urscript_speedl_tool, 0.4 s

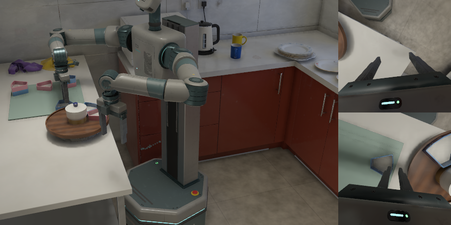R -571 1021 2036, 1 100 0, 44 0 -90, 28. L -237 924 1493, 0 100 0, 79 0 -61, 104. Base. Camera 1104, 0 48 88, 100 0 0

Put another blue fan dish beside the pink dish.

speedl(in_tool([-0.007, -0.006, 0.029, 0.00, 0.00, 0.03]), a=5) # right
rq_move(199) # right
speedl(in_tool([0.000, 0.000, 0.000, 0.00, 0.00, 0.00]), a=5) # left
rq_move(47) # left
set_base([0.000, 0.000, 0.000])
